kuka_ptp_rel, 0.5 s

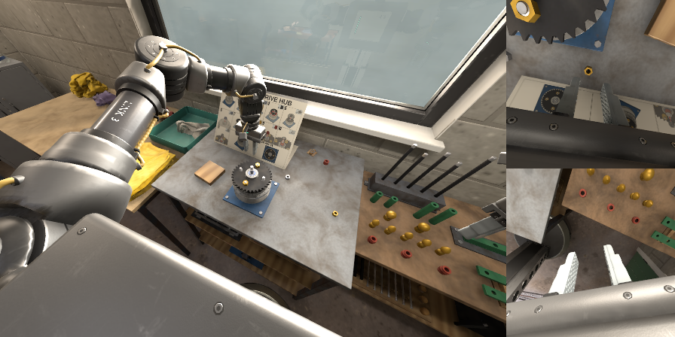R joints 135 50 -125 123 -76 23 124, 430 -360 251, 0 0 -100, 54 -84 0, 39. L joints 103 21 -120 75 -68 19 -43, 618 245 112, 0 0 -100, 12 99 0, 31. Torso joints 763. Base. Head 22 49. Camera 123 29 606, 61 25 -75, 38 -92 0

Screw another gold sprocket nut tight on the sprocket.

R: PTP_REL {A1 0.02, A2 0.12, A3 -0.03, A4 0.04, A5 -0.02, A6 -0.04, A7 -0.08}
L: PTP_REL {A1 -7.78, A2 -1.52, A3 2.65, A4 -6.82, A5 0.65, A6 -4.40, A7 17.48}
